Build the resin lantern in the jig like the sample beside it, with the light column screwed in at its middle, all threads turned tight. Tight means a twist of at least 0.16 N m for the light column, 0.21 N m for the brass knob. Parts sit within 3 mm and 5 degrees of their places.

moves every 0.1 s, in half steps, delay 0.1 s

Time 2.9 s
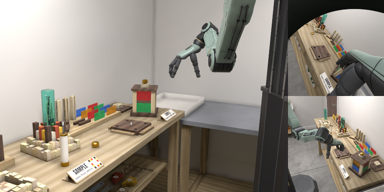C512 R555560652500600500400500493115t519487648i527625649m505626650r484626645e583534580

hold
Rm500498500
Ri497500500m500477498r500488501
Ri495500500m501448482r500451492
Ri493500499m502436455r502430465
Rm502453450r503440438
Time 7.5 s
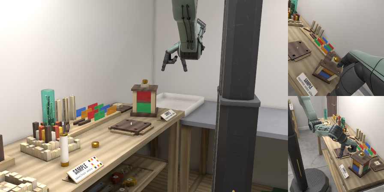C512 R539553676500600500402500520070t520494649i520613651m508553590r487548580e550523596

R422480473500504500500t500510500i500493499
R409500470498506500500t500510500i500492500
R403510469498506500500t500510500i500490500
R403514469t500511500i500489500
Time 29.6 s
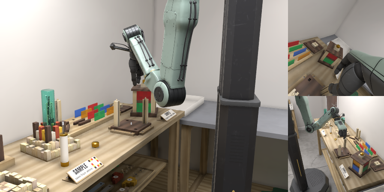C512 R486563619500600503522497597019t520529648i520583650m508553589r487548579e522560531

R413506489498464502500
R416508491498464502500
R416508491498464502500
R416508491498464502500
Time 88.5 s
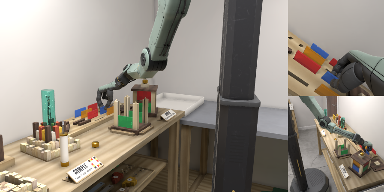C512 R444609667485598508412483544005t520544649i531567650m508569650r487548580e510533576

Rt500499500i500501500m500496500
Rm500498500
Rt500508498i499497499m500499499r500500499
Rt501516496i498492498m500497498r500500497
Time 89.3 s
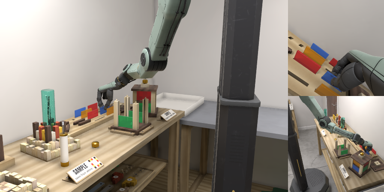C512 R444609667485599508412483544001t520546648i531566650m509566649r487548576e510533576

R500460500i498490496r500500497
R503444497r500501497
R506434490500498500500
R514426482r500501497
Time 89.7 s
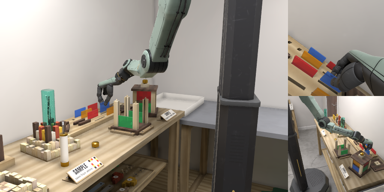C512 R445599667484598508412483544001t520546649i531565650m508566649r487549571e512536572

R524424472
R534428459r500501498
R545438445
R555450434498498498500r500502499
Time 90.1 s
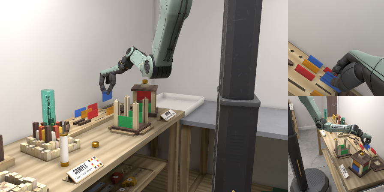C512 R451582659484598508412482543001t520546649i531565650m508566649r487550569e517542563

R560460429
R562464428498498498500
R563466426
R563464426498498498500
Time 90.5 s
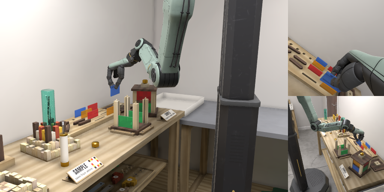C512 R465573644485599508411483543001t520546649i531565650m508566649r487552568e524549549

R563464426
R561466427497498497500
R561466427
R563466426
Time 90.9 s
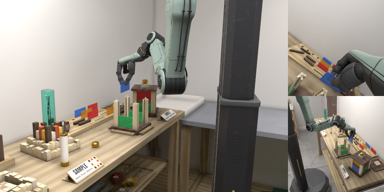C512 R479565627486599508411484542001t520546649i531565650m508566649r487552568e529552537

R563470426498498498500
R556486432
R548506442498498498500
R534530459
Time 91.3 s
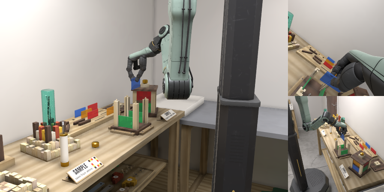C512 R492560612486599508410484542001t520546649i531565650m508566649r487552568e531553525

R520550479498498498500
R508550492
R502538498
R500522500
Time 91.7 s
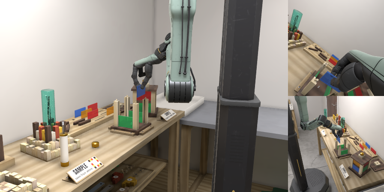C512 R496569607487599507410485541001t520546649i531565650m508566649r487552568e531553517

R500506500
hold
hold
hold
R498502500
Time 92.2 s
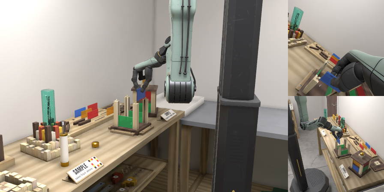C512 R496571607487599507410485541001t520546649i531565650m508566649r487552568e531553517

R498502500500502500500
R500504500500504500500
R500504498498504500500
R500504498498504500500
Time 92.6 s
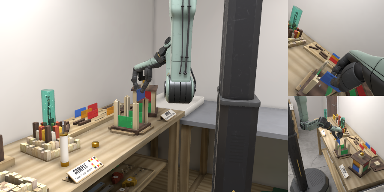C512 R496572607487599506411485543001t520546649i531565650m508566649r487552568e531553516

R500506500500504500500
R500508500
R500510500
R500510500
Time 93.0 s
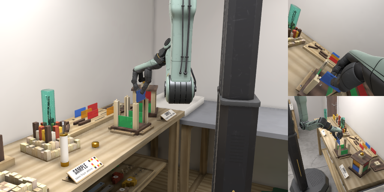C512 R496573607487599506412485545001t520546649i531565650m508566649r487552568e531553515

R500510500
hold
hold
hold
R500518500
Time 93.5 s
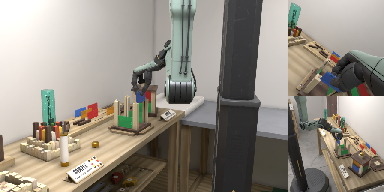C512 R496575607487599506412485545001t520546649i531565650m508566649r487552568e531553514

R500536500
R500546500
R500552498
R500554498
